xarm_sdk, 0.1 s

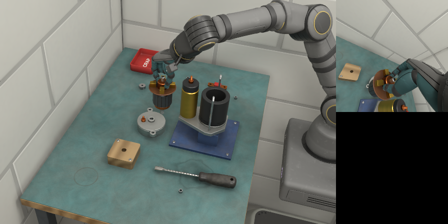R 541 143 249, -1 0 -100, 85 -53 -1, 11, tips 13 24 104, 13 57 105, 5 38 53. Base. Camera 320 977 901, 18 -73 -66, -96 -27 4
arm.set_servo_cartesian([540.7, 142.6, 249.4, -179.4, 0.2, 58.1])
arm.set_gripper_position(116)
arm.move_thumb(13.3, 23.6, 104.1)
arm.move_index(12.7, 56.5, 104.9)
arm.move_middle(5.3, 37.8, 52.9)
base.move(0.0, 0.0, 0.0)

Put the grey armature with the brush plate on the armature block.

arm.set_servo_cartesian([580.4, 173.9, 211.2, -180.0, 0.2, 62.1])
arm.set_gripper_position(0)
arm.move_thumb(17.4, 61.5, 83.2)
arm.move_index(20.4, 19.2, 82.9)
base.move(0.0, 0.1, 0.0)
